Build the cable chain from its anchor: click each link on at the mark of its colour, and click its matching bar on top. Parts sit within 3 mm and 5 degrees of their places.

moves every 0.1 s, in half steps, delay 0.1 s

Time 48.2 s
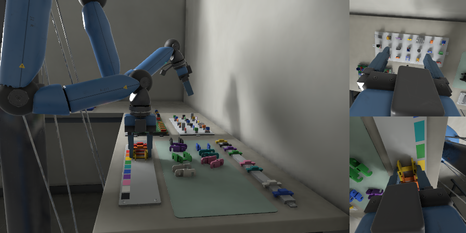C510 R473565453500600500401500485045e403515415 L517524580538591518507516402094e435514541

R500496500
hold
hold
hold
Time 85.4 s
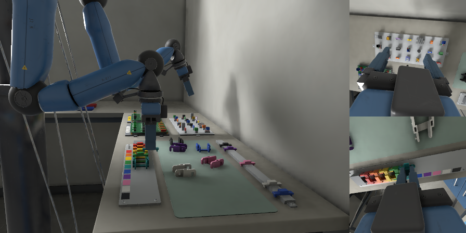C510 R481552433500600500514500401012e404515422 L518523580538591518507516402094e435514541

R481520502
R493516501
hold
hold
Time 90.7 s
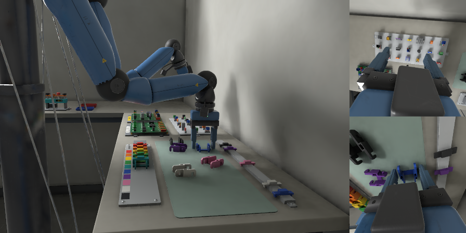C510 R525566480500600500600500506059e455508442 L518524580538591518507516402094e435514541

R500498500
hold
R500500500500500500460
R500498500500500500490
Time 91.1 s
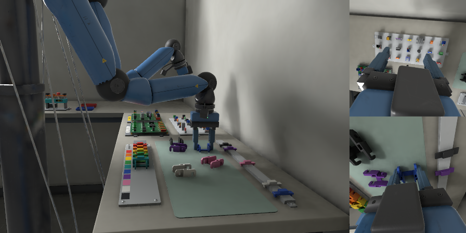C510 R525566480500600500600500506045e455508442 L518524580538591518507516402094e435514541

R500484500500500500490
R497466497500500500490
R483446484
R466436465500498500500
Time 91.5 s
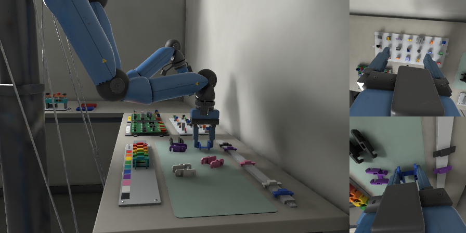C510 R525562479500600500600500506045e454508442 L518524580538591518507516402094e435514541

R445454438500496500500
R424480415500494500500
R416494405
R414498404499496502500
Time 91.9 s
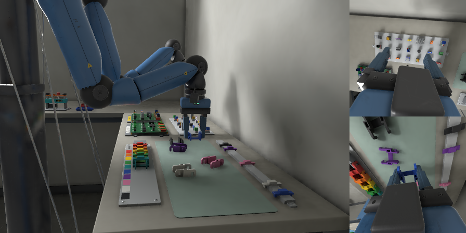C510 R514552467501600501600499509045e443513434 L518524580538591518507516402094e435514541

R415500406497494501500
R417500407497494501500
R420500411499494502500
R425500418
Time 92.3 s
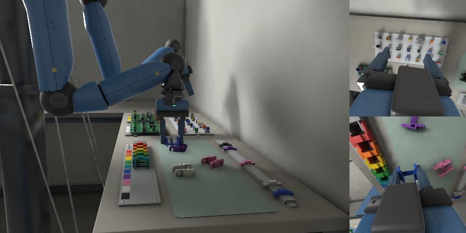C510 R495552446501600500599499512045e421517424 L518524580538591518507516402094e435514541

R435502426497496501500
R445506438
R459514455
R472522470500500500500
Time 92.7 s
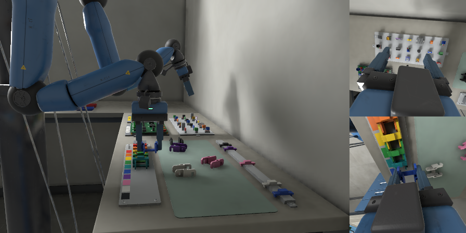C510 R480552430500600500599500515045e404515422 L518523580538591518507516402094e435514541

R486522483
R494516493
R498508499
hold
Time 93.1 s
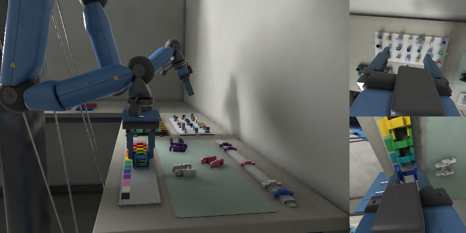C510 R476557426500600500599500515045e398514423 L518524580538591518507516402094e435514541

R500500500
hold
R500500500
R500508500
R502516501
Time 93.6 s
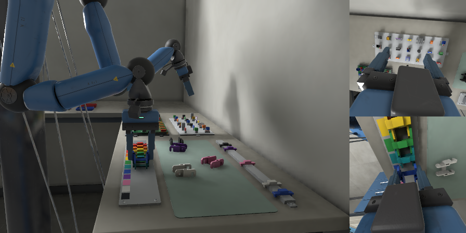C510 R477558426500600500599500515045e398514423 L518524580538591518507516402094e435514541

R500522500
R500524500
R500524500
R500522500
